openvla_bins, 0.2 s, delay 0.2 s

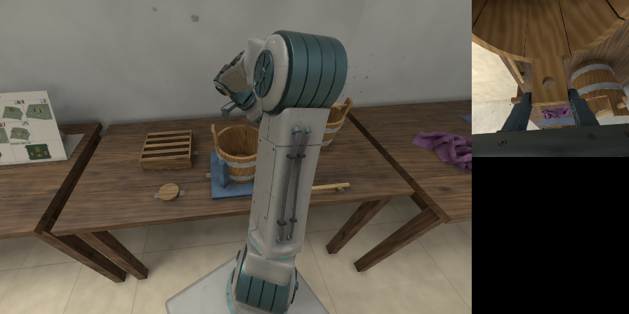R 120 -115 714, 63 49 60, -12 -71 70, 50. Base. Camera 677, 0 -70 -71

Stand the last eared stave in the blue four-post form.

128 128 128 128 128 128 144 128 128 128
